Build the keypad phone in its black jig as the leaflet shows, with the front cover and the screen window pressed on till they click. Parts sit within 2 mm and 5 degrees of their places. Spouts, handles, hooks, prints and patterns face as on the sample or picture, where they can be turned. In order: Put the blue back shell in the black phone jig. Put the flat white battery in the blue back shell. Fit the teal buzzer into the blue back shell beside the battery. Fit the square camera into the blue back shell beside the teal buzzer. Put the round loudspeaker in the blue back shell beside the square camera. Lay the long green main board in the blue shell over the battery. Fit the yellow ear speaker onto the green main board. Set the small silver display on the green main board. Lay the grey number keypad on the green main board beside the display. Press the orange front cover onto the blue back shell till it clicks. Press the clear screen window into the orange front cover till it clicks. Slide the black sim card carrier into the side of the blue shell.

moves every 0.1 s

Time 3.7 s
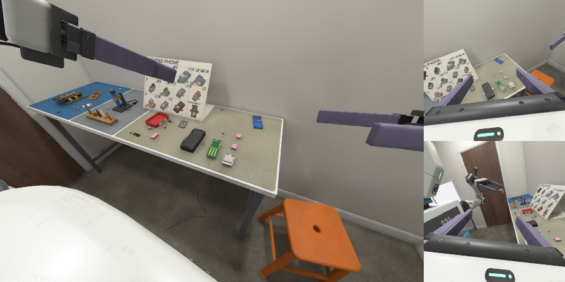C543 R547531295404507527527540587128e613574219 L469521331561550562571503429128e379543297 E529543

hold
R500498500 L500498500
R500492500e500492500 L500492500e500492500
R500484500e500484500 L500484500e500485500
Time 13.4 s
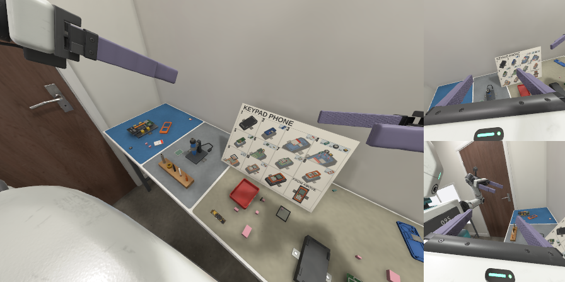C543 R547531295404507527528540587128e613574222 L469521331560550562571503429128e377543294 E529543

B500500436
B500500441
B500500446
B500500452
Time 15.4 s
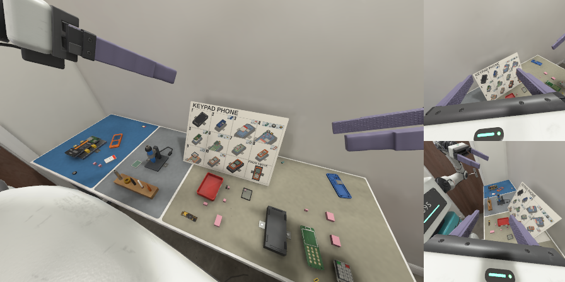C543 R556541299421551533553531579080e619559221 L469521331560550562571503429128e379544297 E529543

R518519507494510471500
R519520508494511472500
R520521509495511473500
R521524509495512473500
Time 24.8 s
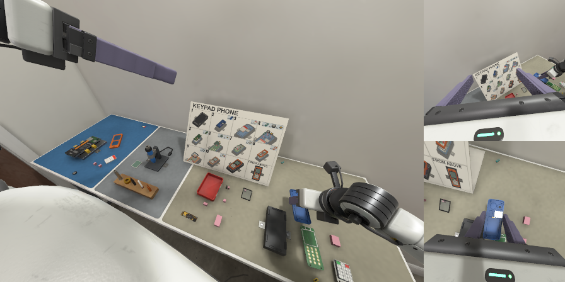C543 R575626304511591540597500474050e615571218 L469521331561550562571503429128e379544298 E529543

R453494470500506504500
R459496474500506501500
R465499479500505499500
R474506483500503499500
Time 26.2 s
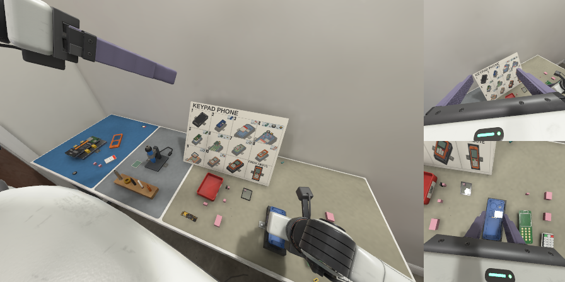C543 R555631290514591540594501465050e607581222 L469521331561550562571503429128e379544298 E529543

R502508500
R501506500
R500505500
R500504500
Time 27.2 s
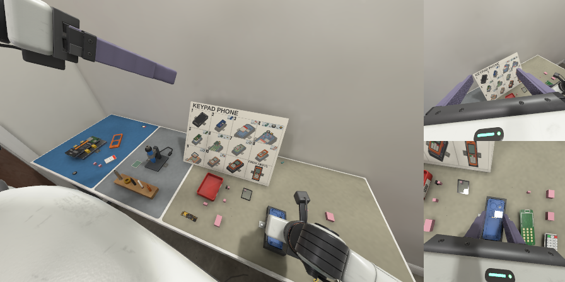C543 R555634290515590540593500464050e606582221 L469521331561550562571503429128e379544298 E529543

hold
hold
hold
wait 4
R500495500 L496504501499500501460
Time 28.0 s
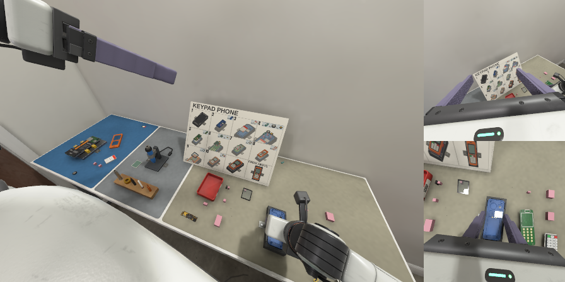C543 R555634290515590540593500464055e606582221 L469521331561550562571503429128e379544298 E529543

R501488500e503494505 L491509503498500502460
R504482501e506491505 L485515506494499507460
R510479501500501501500e508489501 L479520509490498513500
R524481501500504502500 L473527511487497519500
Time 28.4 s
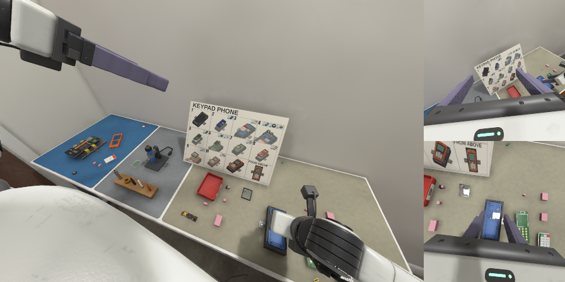C543 R558627290515590540593501463055e609578222 L462527334554561558571504430113e379544297 E529543

R537484502500506503500 L468534512485496523460
R549487504499510504500 L463539514486496525460
R558487505500513505500 L460541515487495526472
R560485504501515504500 L458543515490495524500
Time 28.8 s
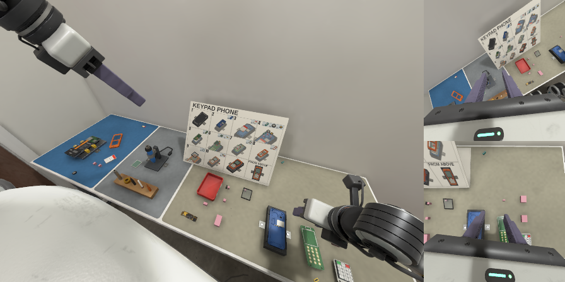C543 R578620292515591538586506450055e617570211 L447544340523587544571515432045e377535295 E529543

R557484503501516502500 L459541515493496520500
R541487503501512501500e504492492 L469532512496497513500e499514498
R525492503501508501500e504491493 L480521508499498507500e496509493
R519494501501506500500 L484516505500498505500e497507493
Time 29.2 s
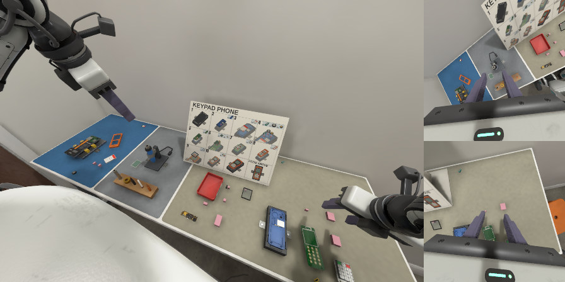C543 R597614293519591536575510435055e621565204 L433558345502593537570525433045e377541294 E529543

R518494501501505500500 L485515505500498505500e497509494
R518494501501505500500 L485515505500499505500e497511494
R520493501501506501500 L480521508500499505500e497518491
R524492502501508501500 L469532512500499505500e496529483
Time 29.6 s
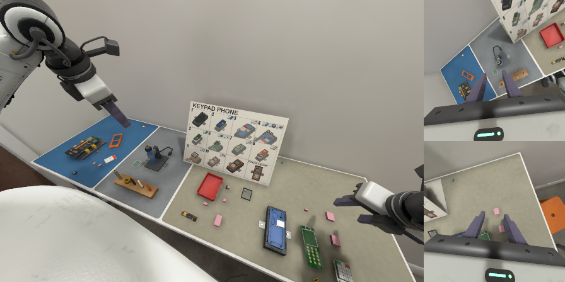C543 R606612293521591535569512429055e622562202 L425566348494593537569531434045e376547291 E529543

R524492502501507501500 L462539514500499504500e496536476
R518495501500504501500 L460542514e497536472
R511497501500502500500 L460541515499499501500e499531474
L460540515498500499500e501525477
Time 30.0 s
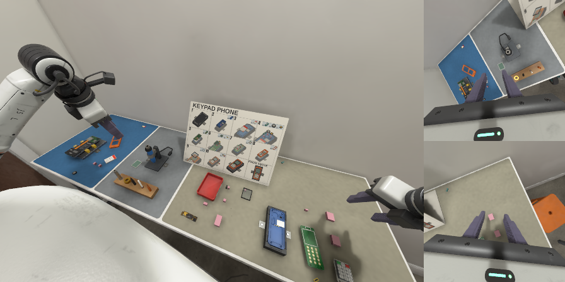C543 R614609294522591534564513424055e622561201 L407584354490593536569532435045e375562280 E529543

L461540515497500498500
L461541515495500497500
R500500500 L461540515492500496500
L461540515490500496500
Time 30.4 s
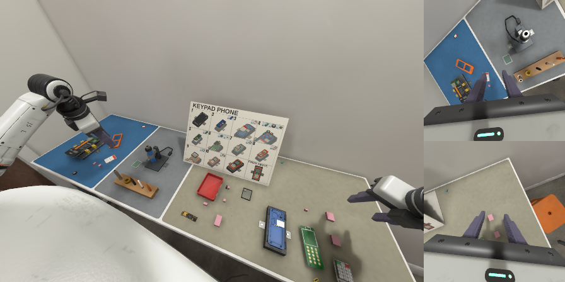C543 R614609294523591534564513424055e622561201 L390602360495596527570522432045e375566275 E529543

L463541516489500497500
L465541516487500497500
L470534513489500498500
L479522509493500499500
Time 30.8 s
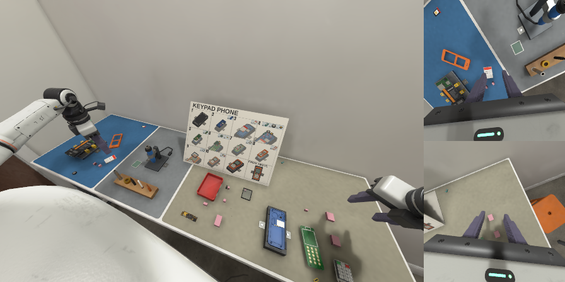C543 R614609294523591534564513424055e623561201 L374620366500600508570506429045e375557286 E529543

L487515507496500500500
L490513506497499500500
L489515505497499500500e507493515
L488518505e508506513
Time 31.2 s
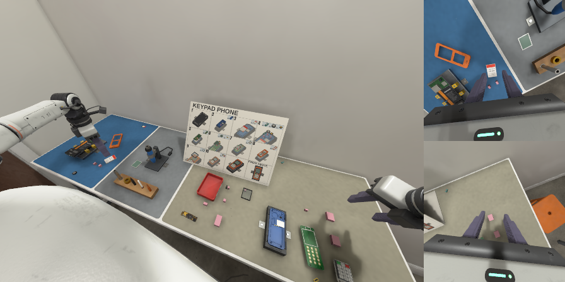C543 R614609294523591534564513424055e622561201 L369627368500600501571500429045e378550293 E529543

L490519505499500500500
L494516503
L498511502
hold
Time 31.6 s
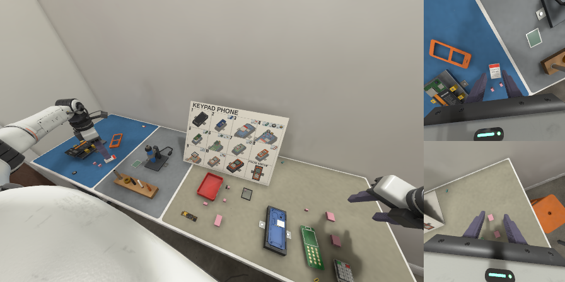C543 R614609294523591534564513424055e623560201 L366634369500600500571499429045e381555297 E529543

L500502500
hold
hold
hold
L501503500
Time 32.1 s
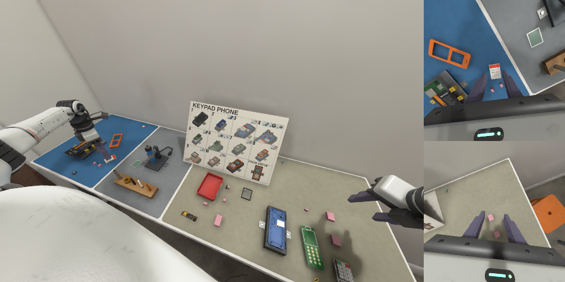C543 R614609294523591534564513424055e623560201 L366634369500600500571500429045e381556297 E529543

L502508500
L503512500
L502512500
L501509500
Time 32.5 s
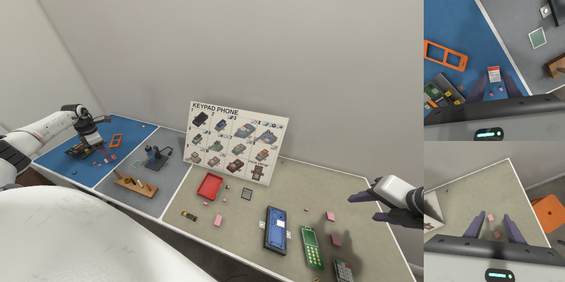C543 R614609294523591534564513424055e623560201 L367639369500600500571500429045e382558297 E529543

L500506500
L500503500
hold
L500500500501500500486
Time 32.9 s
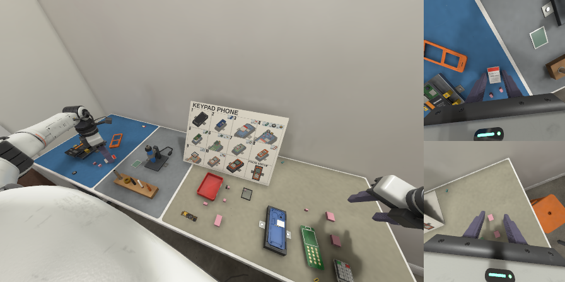C543 R614609294523591534564513424055e623560201 L367640369500600500571500429045e383559297 E529543

hold
hold
hold
hold
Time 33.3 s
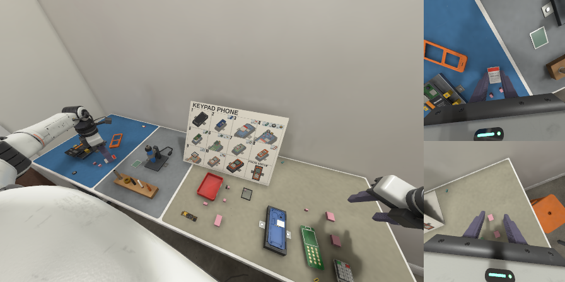C543 R614609294523591534564513424055e623560201 L367640369500600501571500429034e382559297 E529543

L500500500499500500496
hold
hold
hold
hold
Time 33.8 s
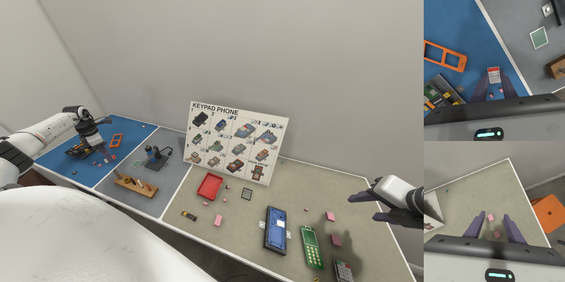C543 R614609294523591534564513424055e623560201 L367640369500600500571500429033e383559297 E529543

L500495500
L501489499
L504483497
L508481495
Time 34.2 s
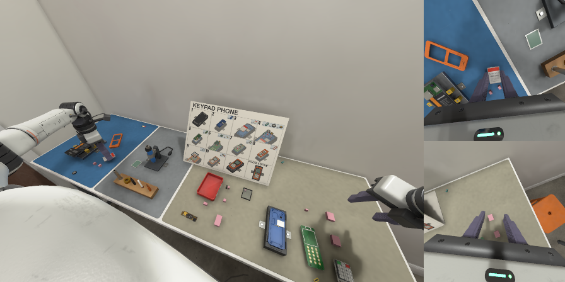C543 R614609294523591534564513424055e623560201 L368635369500600500571500429033e381556296 E529543

L513485493501499501500e488485486
L518491492502499501500e490498483
L518493491502500501500
L518494490502499501500
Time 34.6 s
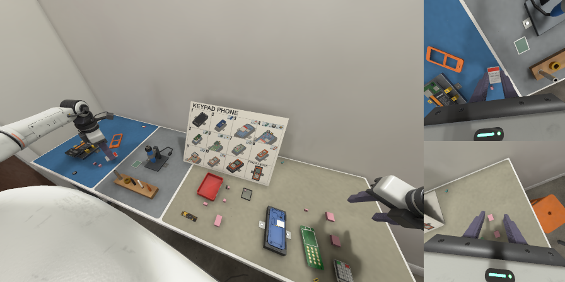C543 R614609294523591534564513424055e623561201 L376631365498600503571504430033e376553289 E529543

L530494485504498503500
L545493479506497504500
L552493476508497504500
L554494476508497503500
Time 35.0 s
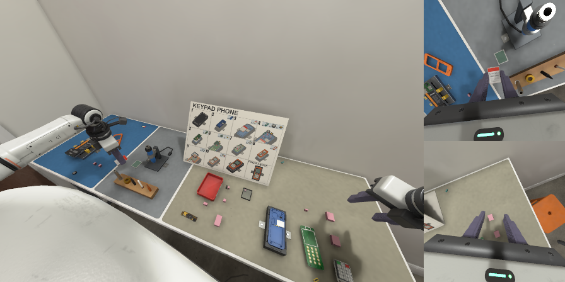C543 R614609294523591534564513424055e622561201 L395628356491599514574516434033e374561278 E529543

L555496477507496501500
L557498477506497500500
L558498476505497499500
L558498476505497497500
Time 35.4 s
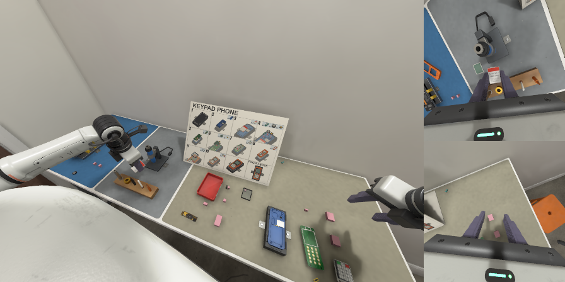C543 R614609294523591534564513424055e622561201 L420626345489597523577523441033e374564276 E529543

L558498477504497495500
L558498477503497494500e508499523
L556498477501498493500e512502526
L553499478498498493500e516509527
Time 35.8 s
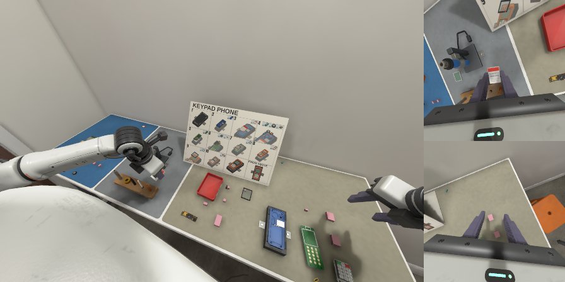C543 R614609294523591534564512424055e622561201 L445625335496596527581519445033e378563286 E529543

L553499478496497492500e526528523
L557499477495497492500e537545518
L560498476495498492500e542539521
L560497476495498492500e541522528
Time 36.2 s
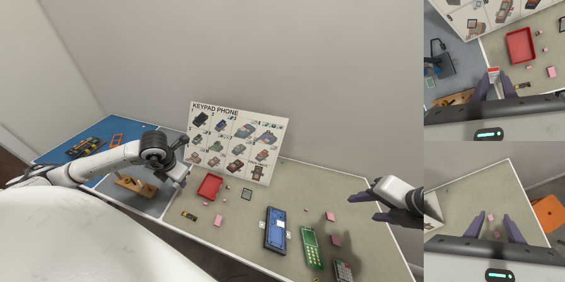C543 R614609294523591534564512424055e623561201 L470625324506598520585506448033e393579295 E529543

L559498475495497493500e541510532
L558498475494497493500e543505531
L558498474494497494500e545501530
L557499474494497495500e549496530
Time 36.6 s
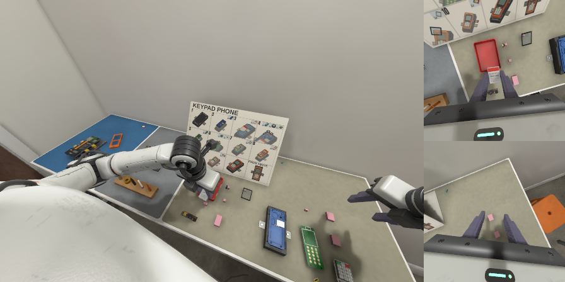C543 R614609294523591534564512424055e623561201 L496624313514598513588494452033e413582309 E529543

L557499474493497497500e553491528
L556498474493497499500e559488525
L555498474494496501500e563486519
L555499474494496503500e566484512
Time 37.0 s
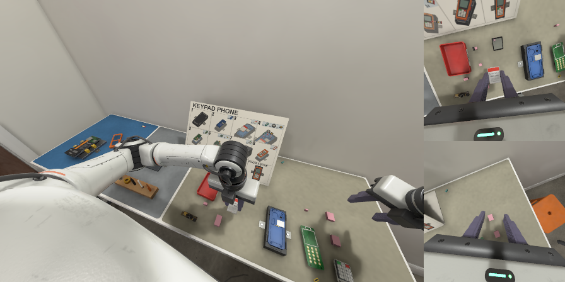C543 R614609294523591534564512424055e622561201 L521623301512599505590491458033e440577320 E529543

L554500473495497504500e567485503
L552501473496497505500e567482497
L547503474498497505500e560486490
L541505477499497505500
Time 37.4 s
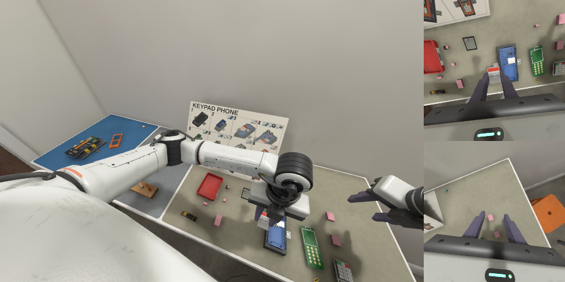C543 R614609294523591534564512424055e622561201 L543624289503600501593498463033e470570319 E529543

L532508481499498503500
L523511485500499501500
L515513490
L508513495
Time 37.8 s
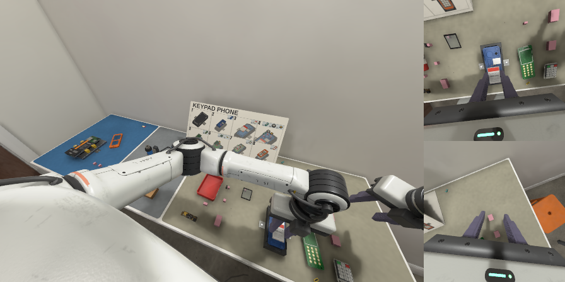C543 R614609294523591534564513424055e622561201 L552629284500600501593500464033e483570312 E529543

L502509498
hold
hold
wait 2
L500503501
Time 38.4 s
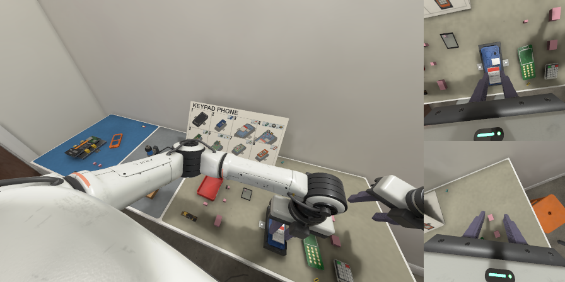C543 R614609294523591534564513424055e623561201 L552630283500600501593500464033e483571311 E529543

L499506501500499500500
L499506501
L500505501
L500504500
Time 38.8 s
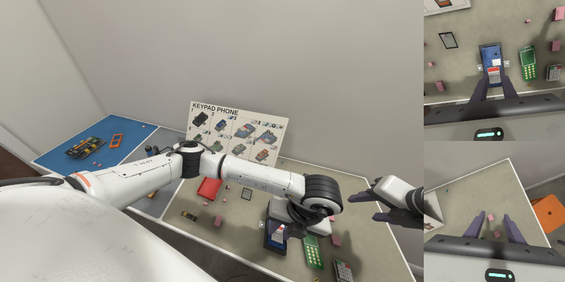C543 R614609294523591534564513424055e623561201 L552633284500600501594500465033e482572311 E529543

L500503500
hold
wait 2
L499501499
L499501499500500500510
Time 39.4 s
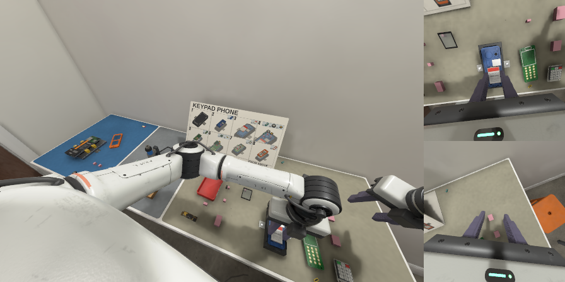C543 R614609294523591534564513424055e623561201 L552634284500600501594500465033e482572311 E529543

L500501499500500500505
hold
L499500500
hold
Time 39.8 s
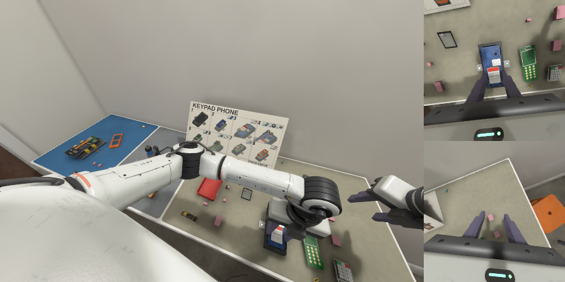C543 R614609294523591534564513424055e622561201 L552634284500600501594500465043e482573311 E529543

hold
hold
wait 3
L500497500
L500495500500500500476
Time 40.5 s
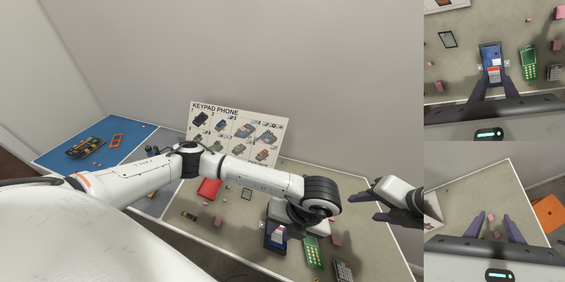C543 R614609294523591534564513424055e623561201 L552633284501600501594500465038e482572311 E529543

L500496500
hold
hold
hold
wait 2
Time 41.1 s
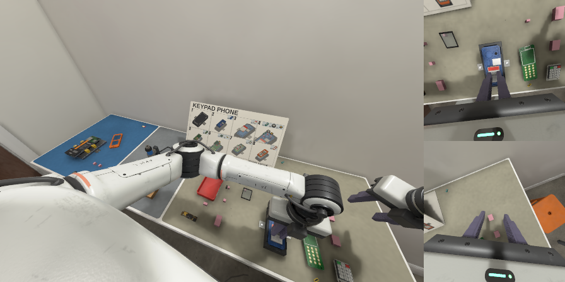C543 R614609294523591534564513424055e623561201 L552632284500600501594500465014e482572311 E529543

L501502501
L501503500
L500504500
L500504500
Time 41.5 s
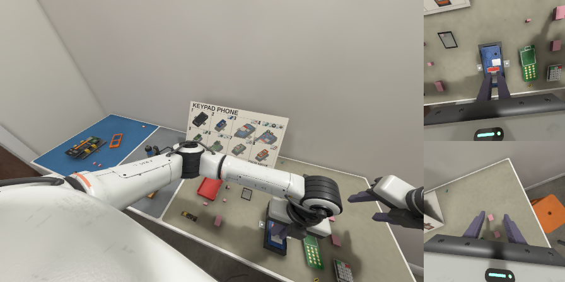C543 R614609294523591534564513424055e623561201 L552633284501600501594500465014e482572311 E529543

L499505500
L499506500
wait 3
L499501500
L499495500
L499486502
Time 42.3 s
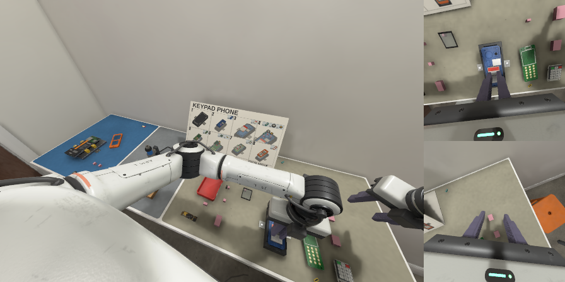C543 R614609294523591534564513424055e622561201 L552633284500600501594500465014e482572311 E529543

L499478507500500499500
L498475517502498495500
L495475527504495491500
L494473533506492486500
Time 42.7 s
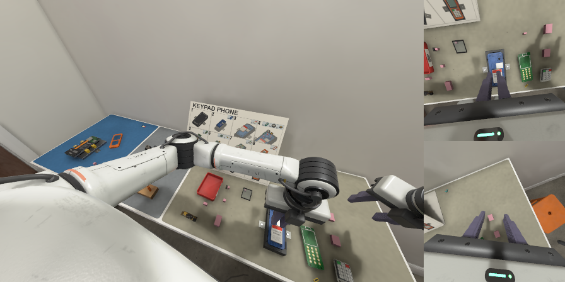C543 R614609294523591534564513424055e622561201 L551623289506600503594495467014e477568317 E529543

L494472535507491482500
L495476530506491482500
L496480522505493485500
L498486515503495490500
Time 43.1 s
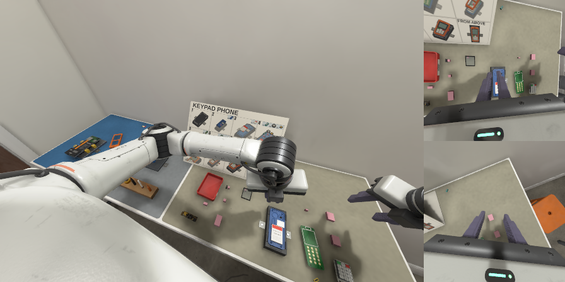C543 R614609294523591534564513424055e623561201 L549611304532593515593471479014e461567324 E529543

L499492510502497495500
L499497505501499498500
hold
hold
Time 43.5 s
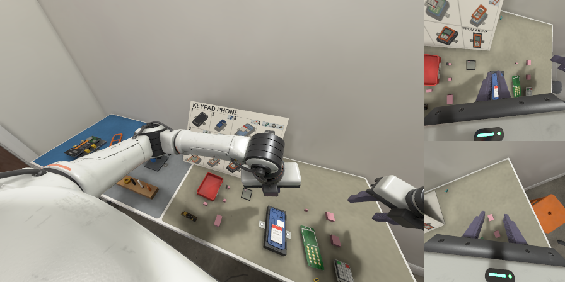C543 R614609294523591534564513424055e623561201 L548609307537591518592467481014e457567324 E529543

hold
B500500505
B500500518
B500500536
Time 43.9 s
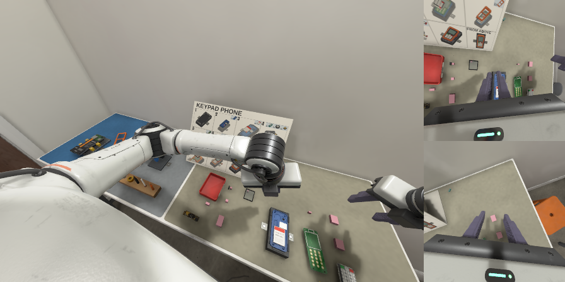C543 R614609294523591535564513424055e622561199 L548609307536591518592467481014e459567325 E529543

R499500501 L499500501 B500500550
B500500558
R499500501 B500500558
B500500550
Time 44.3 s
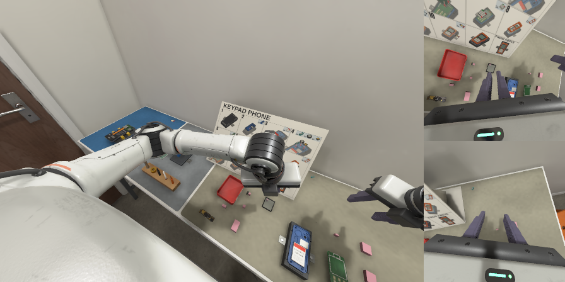C543 R614609295523591534564513424055e622561199 L548609307537591518592467481014e459567325 E529543

B500500536
R501500499 B500500518
hold
R501500498 L501500499
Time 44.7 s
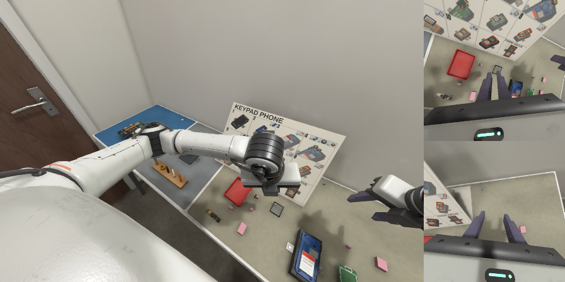C543 R614609294523591534564512424055e622561202 L548609307537591518592467481014e457567324 E529543

hold
R500500500
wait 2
E496501
E476507
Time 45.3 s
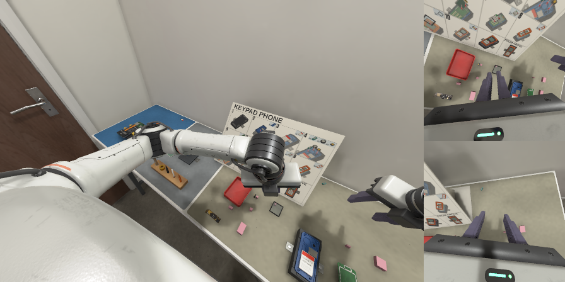C543 R614609295523591534564513424055e623561201 L548609307536591518592467481014e457567324 E529543

E446516
E417525
E402530
E407528
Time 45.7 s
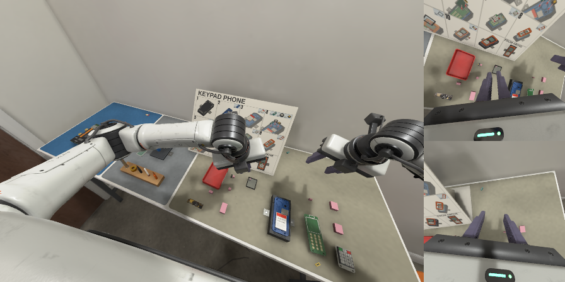C548 R589607327512591540584513447055e625559241 L523607319529591528594467509014e431565309 E512548

E433520
hold
hold
hold
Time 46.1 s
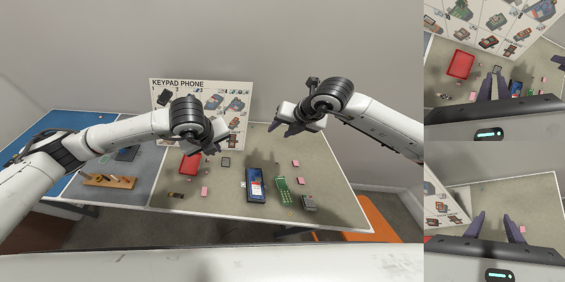C552 R565606346502591541594513467055e620557270 L502606323522591534589467530014e415564292 E498552

hold
hold
hold
R500500500500499500473
R499501503500497500500
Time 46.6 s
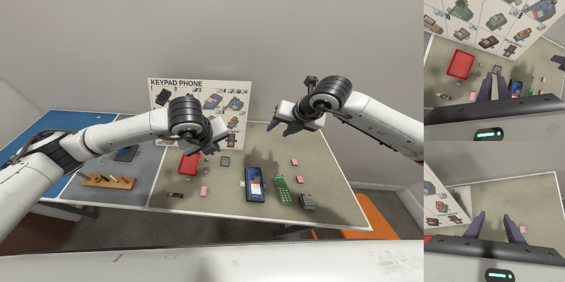C552 R565606346502591541594513469055e620557271 L502606323522591534589467531014e415564292 E498552

R498503507500493499500
R496507512499485498500
R494510516499477497500
R493512519500472496500
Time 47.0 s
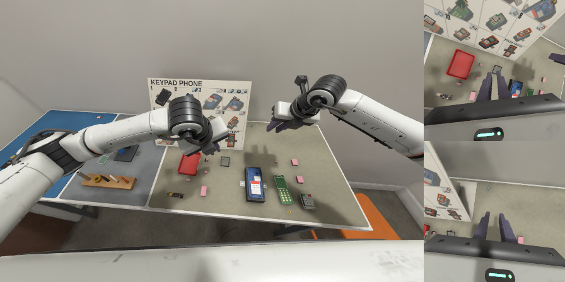C552 R563609352494592539600509495028e619558272 L502606323522591534589467531014e415564292 E498552

R492513522502469495500
R490513526503468496500
R489513530504468497500
R488515536505469498500
